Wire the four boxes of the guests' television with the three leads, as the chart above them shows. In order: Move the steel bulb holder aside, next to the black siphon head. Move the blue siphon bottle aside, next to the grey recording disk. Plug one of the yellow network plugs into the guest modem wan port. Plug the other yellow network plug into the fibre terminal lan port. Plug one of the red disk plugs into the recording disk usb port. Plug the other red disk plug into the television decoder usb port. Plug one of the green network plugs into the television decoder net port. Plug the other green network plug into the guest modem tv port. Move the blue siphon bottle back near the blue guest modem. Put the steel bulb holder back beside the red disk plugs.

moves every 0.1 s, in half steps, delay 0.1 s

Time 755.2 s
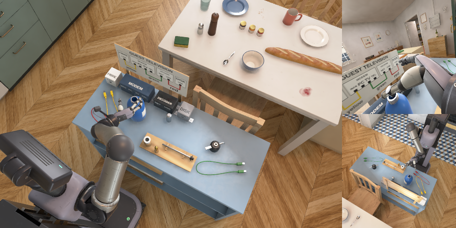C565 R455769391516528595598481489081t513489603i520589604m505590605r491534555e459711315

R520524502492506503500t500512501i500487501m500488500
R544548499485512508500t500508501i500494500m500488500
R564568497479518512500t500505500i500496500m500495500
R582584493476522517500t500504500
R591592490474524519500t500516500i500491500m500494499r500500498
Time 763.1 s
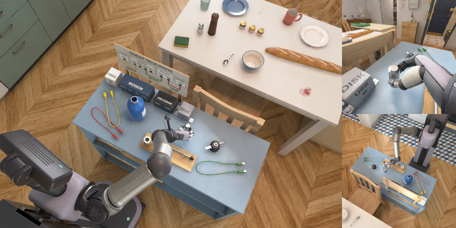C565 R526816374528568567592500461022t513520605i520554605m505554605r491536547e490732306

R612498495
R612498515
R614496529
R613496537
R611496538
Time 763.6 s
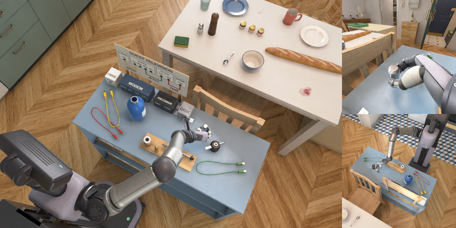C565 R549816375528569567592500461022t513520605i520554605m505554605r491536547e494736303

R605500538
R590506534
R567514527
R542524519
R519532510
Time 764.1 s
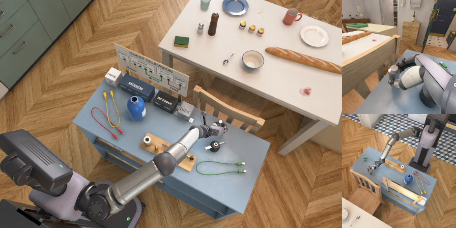C565 R568818381528569567592500461022t513520605i520554605m505554605r491536547e494748311

R505536506
R498534500
R498528500
R498520498
R498510500
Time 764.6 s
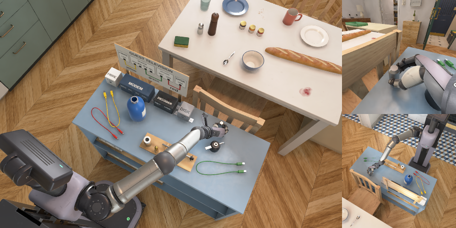C565 R570824382529568567592500461022t513520605i520554605m505554605r491536547e493756314

hold
hold
hold
Rt502509498i500495499m500496499
Rt501503500i500498500m500499500
Rt500499500i500501500m500501500
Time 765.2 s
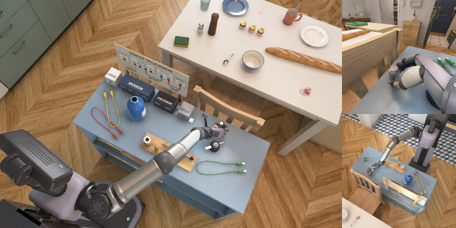C565 R570826382529568567592500461022t513519605i520554605m506554605r491536547e493757314

Rt499498500i499502500m500502500
Rt500497500i500503500m500503500
Rt500496500i500504500m500504500
Rt500490500i500512500m500512500r500499504
Rt500493500m500511500
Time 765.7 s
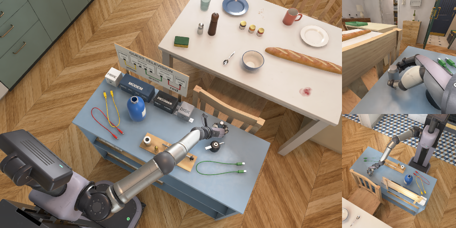C565 R570826382529568567592500461032t513515605i520559606m506559605r491536547e493757314

Rr500499505
Rr500499504
Rr500499504
hold
R498496498t500501500
R498490496
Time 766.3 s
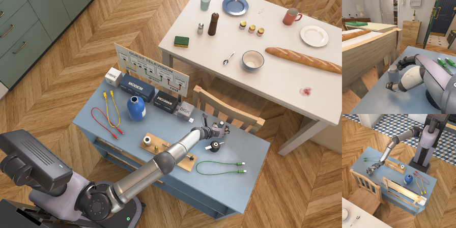C565 R570826382529568567592500461047t513509605i520569606m506569605r492534555e493757314

R495482494
R493468489
R490456483
R487442471
R482436464
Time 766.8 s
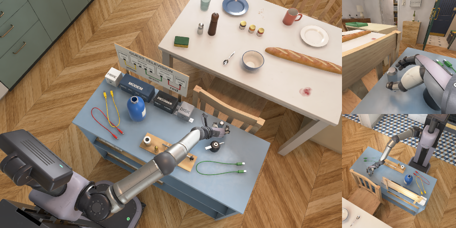C565 R569822381529568567592500461047t513510605i520569606m506569605r492534555e494753312

R482440462
R482452466
R487468477
hold
hold
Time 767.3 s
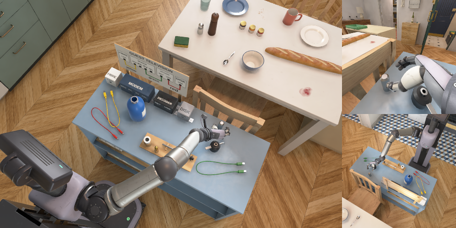C565 R566812375529568567592500461047t513510605i520569606m506569605r492534555e495741304

hold
R498498500
hold
R490494501t500492500i500509500m500509500
R476488505500502500500t500487500i500513500m500513500
R451474510500504500500
R421462515502508500500
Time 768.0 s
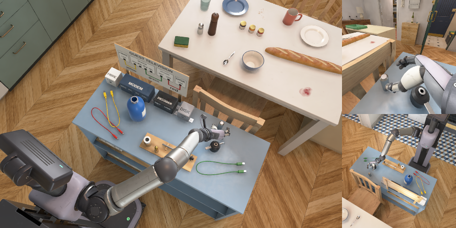C565 R565811374529568567592500461061t513503605i520577606m506576606r492534555e495740304

R394450520502510498500
R376442524502510498500e468438500
R368438525502510498500
R366438525500510500500
R364438526500512500500
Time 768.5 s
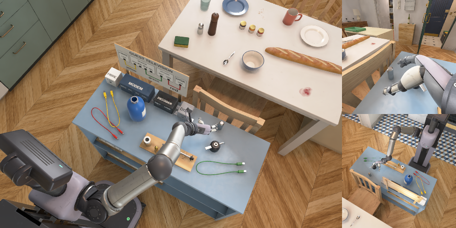C565 R546802378533567566589500455072t513496605i520581606m506581605r492534555e490729304

R364438526500512500500
R364438526502512498500
R364438526502512498500
R364438528502512500500
R362438528500512500500
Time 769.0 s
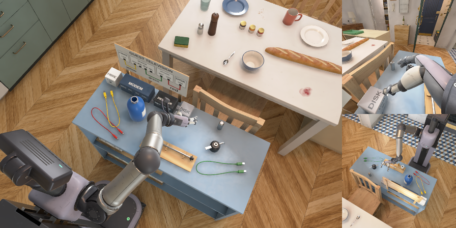C565 R520790383539566564586500448072t513496605i520581606m506581605r492534555e479719307

R362440528500512500500
R364446526500510500500
R368460525502510498500
R370480525502510500500
R374496526502510498500
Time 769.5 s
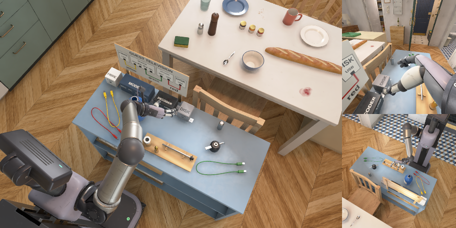C565 R494779389544566561581500442072t513496605i520581606m506581605r492534555e466713313

R376510524500510500500
R378518524500510500500
R378520524500510500500
R380522524502510498500
R384520523502510498500
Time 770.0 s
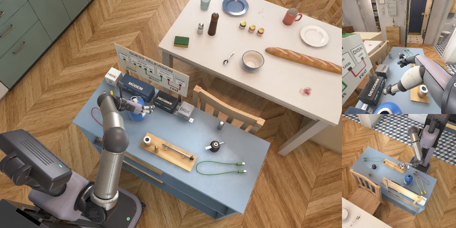C565 R470780393549565558577500436072t513496605i520581606m506581605r492534555e452715324

R398520520502508498500
R419514515500506500500
R447510508500504500500
R470504503
hold
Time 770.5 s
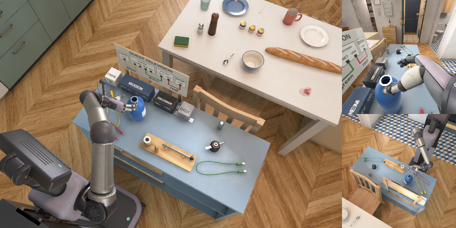C565 R451783397552564556573500432072t513496605i520581606m506581605r492534555e440722332

hold
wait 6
R502500500
hold
hold
hold
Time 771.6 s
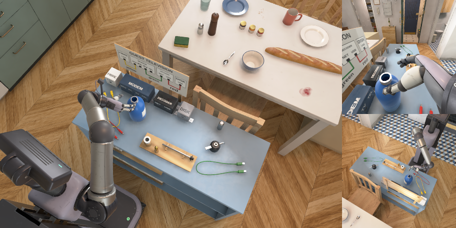C565 R450784398553564556573500432072t513496605i520581606m506581605r492534555e439722332

hold
R507506505
R514514513
R525528521
R529536527e523540522
R527540525e523542522
R522540520
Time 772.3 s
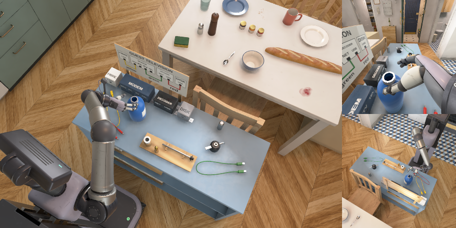C565 R453787400553564556573500432072t513496605i520581606m506581605r492534555e440726334

R514534513
R507526507
hold
hold
hold
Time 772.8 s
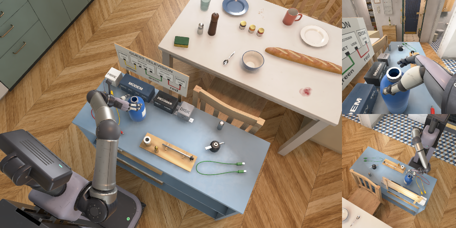C565 R456794403553564556573500431072t513496605i520581606m506581605r492534555e443731337

Rt500503500i500497500m500496500
Rt500504500i500496500
Rt500504500m500495500
Rt500503500i500496500m500495500
Rt500503500i500496500m500495500
Rt500503500m500495500
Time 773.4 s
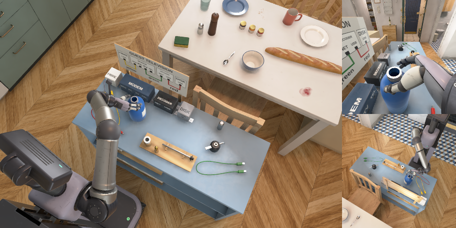C565 R456794403553564556573500432063t513501605i520577606m506576605r492534555e443732337

Rt500503500i500496500m500495500
Rt500503500i500496500m500495500
Rt500503500i500496500m500495500
Rt500503500i500496500m500495500
Rt500503500i500496500m500495500
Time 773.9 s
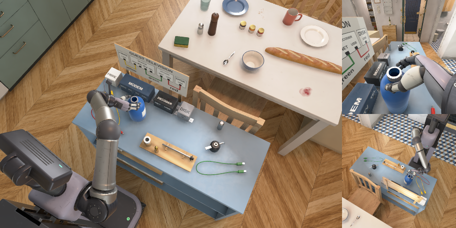C565 R456794403553564556573500432051t513505605i520571606m506568606r492534555e443732337

Rt499503500i500496500m500499500
R498500500t499504500i500495500
Ri500495500
Rt500504500i500494500
Rt500504500i500494500
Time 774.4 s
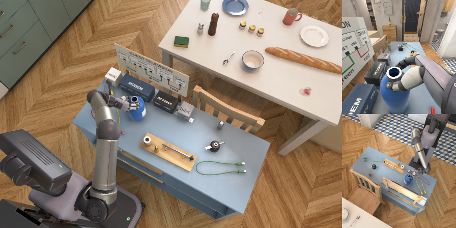C565 R456794403553564556573500432043t512510605i520564606m506567606r492534555e443732337

Rt500504500i500494500
Rt500505500i500499500
Rt500501499i500497499
Rt501512498i499492498m499493498r500500499
Rt502523494i499486496m499487496r500500498
Rt503531491i498482495m499483495r500500497
Rt503530490
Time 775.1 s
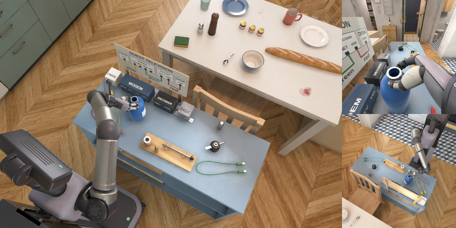C565 R456794403553564556573500432034t512515604i520558605m506566605r492534554e443732337

Rt503531490r500500498
Rr500500498
Rt503530490i498482494r500500498
hold
Rr500501498
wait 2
R500496500t504530490r500501498
R500492500
R502484498
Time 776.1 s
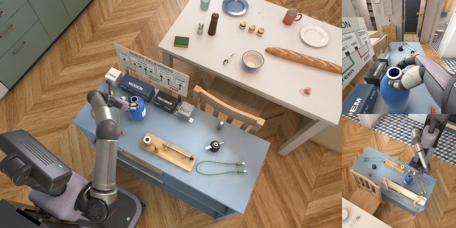C565 R456794403553564555573499432033t512516604i520558606m506565605r492535548e442732337

R506478495
R515472490
R526472483t508530490i497481494m499490497r500501500
R537472476502500500500
R551472468
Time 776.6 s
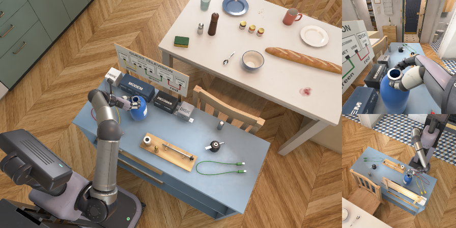C565 R459791402552565556573499432030t509517604i520559606m506561604r492536547e444729336

R564478460
R575482455
R585488450
R589492448
R591494447t509530490i498480493
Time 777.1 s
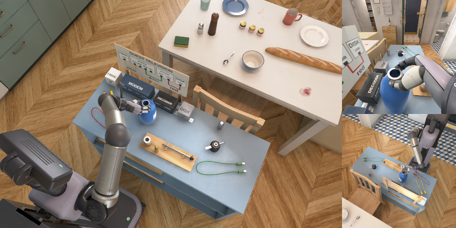C565 R473788395552564556573500432030t510517604i519559606m506561604r492536547e453722329

R590494445
R591494447
R591494447
R591494447m499493498
R589494448
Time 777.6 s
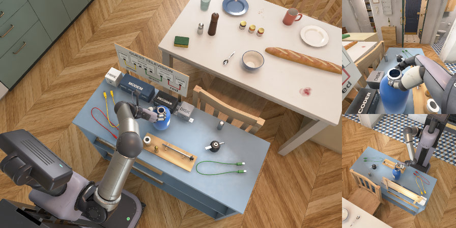C565 R492787385552564556573500432030t513517604i518559606m505560604r492536547e465718320

R589494448
R589494450
R591494453
R594494459
R595494465t505530490
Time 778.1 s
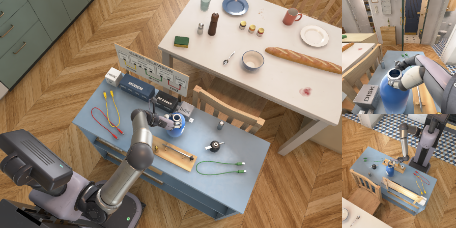C565 R511787375552564556573500432030t513517604i518559606m505560604r492536547e474716309

R594494475
R591494486
R589494502
R584494517
R580494531
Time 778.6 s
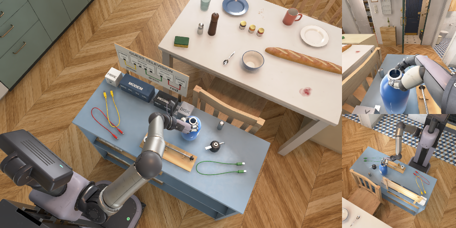C565 R530788372552564556573500432030t512517604i518559606m505560604r492536547e482719303

R573494544
R564498551
R554502552
R542506550
R531510541
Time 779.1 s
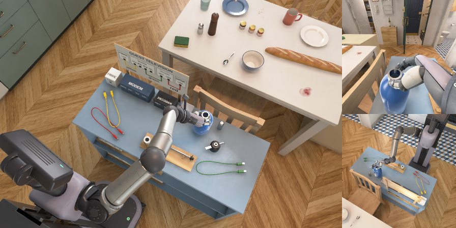C565 R545788381552565555573500431030t511517604i518559606m505560604r492536547e484726309

R520512530
R510514519
R505514509
R500512504
R498508500
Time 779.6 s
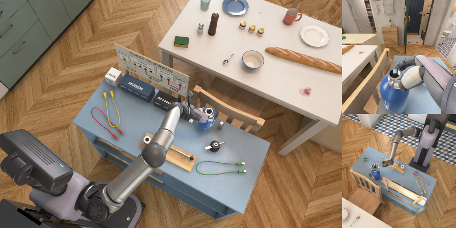C565 R549792387552564556573500432030t512517604i518559606m505560604r492536547e485733315

R496508498
hold
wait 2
R498508498t503523493i499484495m499495499
Rt501508499i500495499m500498500
Rt500499500i500501500m500501500
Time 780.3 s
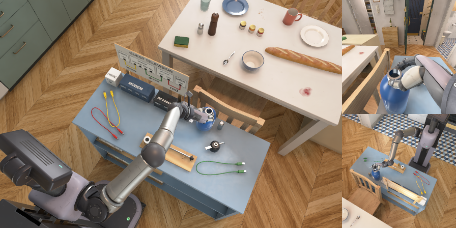C565 R549792387553564556573499432031t512517604i519559606m506560604r492536547e485734316

Rt500498500i500502500m500502500
Rt500498500i499504500m500504500
Rt499498500i499505500m500504500
Rt499491500i500512500m500512501r500499504
Rt500489499i501513499m500512501
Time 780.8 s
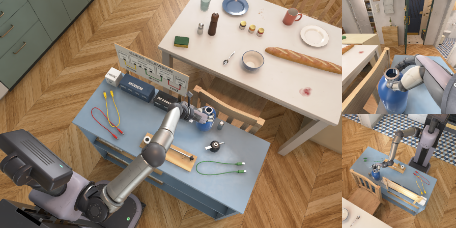C565 R549794387553564556573500432041t513510605i518563606m506564604r492536547e485735316

Rt500491499i501509499m499507501r500499504
Rt500498499i501504499m499502500r500499504
Rt500502500i501501500r500499504
R496490498i501500500r500499503
R496484496m500501500
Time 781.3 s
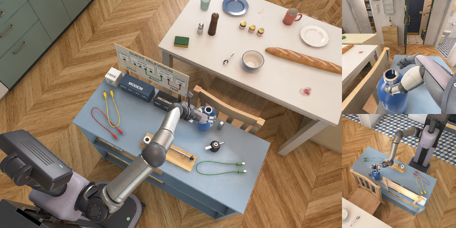C565 R549794387553564556573500432061t512502604i519575605m505574605r492534554e485735316

R493472493
R486464487
R477458478
R471454471
R468460467
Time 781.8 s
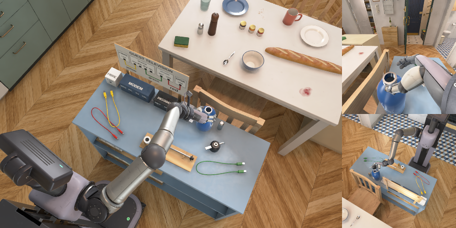C565 R548789385553564556573500432060t512503604i520575605m505575605r492534555e485731313

R471466471
R480480480
R489488491
hold
hold
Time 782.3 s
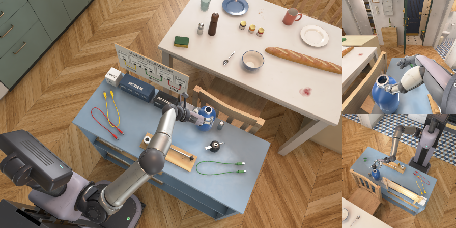C565 R543783380553564556573500432060t512503604i520575605m505575605r492534555e484725307

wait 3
R496496500
hold
hold
B500502500
R496498498 B501508500
B501518500
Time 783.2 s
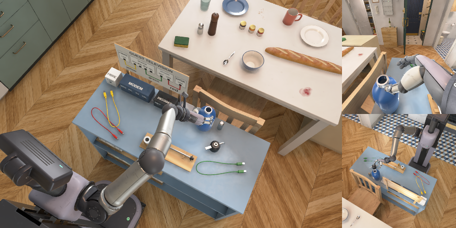C565 R543783381552564556573500432060t512503604i520575605m505575605r492534555e484724307

B502529500
B503538500
B504547500
B504554500
B504560500
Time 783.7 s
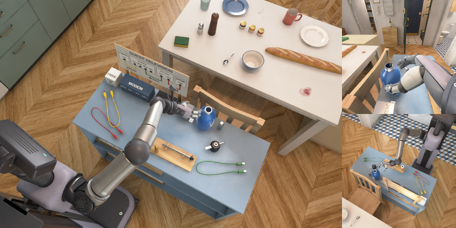C565 R527783390552564556573500432060t512503604i520575605m505575605r492534555e470724316

B505565500
B505570500
B505572500
B505573500
B505572500
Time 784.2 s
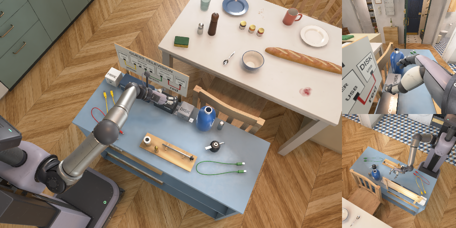C565 R498783409553564556573500432060t512503604i520575605m505575605r492534555e442724334

B505571500
B505567500
B505563500
B504557500
B504550500
